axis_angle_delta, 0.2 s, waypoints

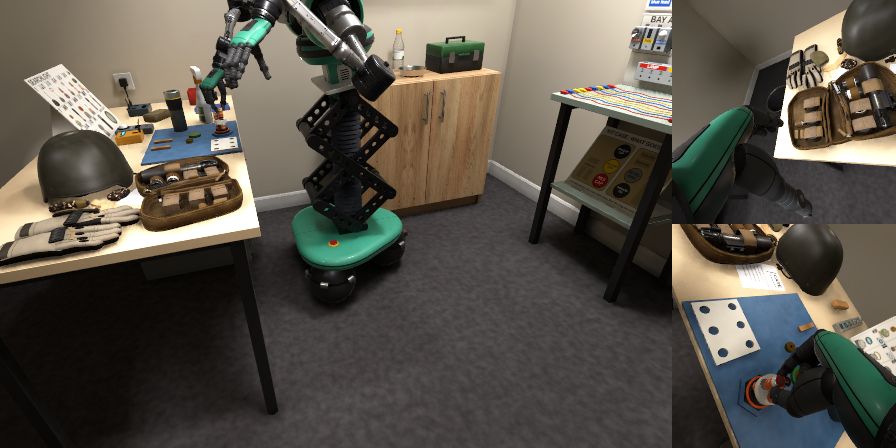R 454 0 861, -4 -1 -100, 81 59 -4, 5, tips 15 32 124, 16 59 126, 7 44 66, -10 42 59, -22 40 54. L 346 478 1032, 0 1 -100, -85 -53 -1, 96, tips 15 12 123, 21 -106 124, 4 -106 125, -12 -107 122, -28 -104 102. Base. Camera 388 1541 1207, -19 -84 -51, -97 25 -5

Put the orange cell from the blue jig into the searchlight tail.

right position: 0.0 0.0 -0.9; rotation: -0.11 -0.95 -0.29 0.1; gripper: 0.0; thumb: 0.1 0.6 -0.2; index: 0.1 -0.6 -0.2; middle: 0.0 0.0 0.0; ring: 0.0 -0.1 0.0; little: 0.1 0.0 0.1
left position: 0.0 0.0 0.0
base: 0.0 0.0 0.0
